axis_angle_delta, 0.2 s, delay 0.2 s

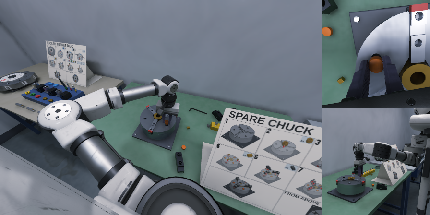R 612 134 141, -9 -1 -100, -13 99 0, 22. Base. Camera 247 29 614, 67 25 -70, 35 -94 0

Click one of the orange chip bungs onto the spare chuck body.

position: 0.0 0.0 -0.5; gripper: 0.0
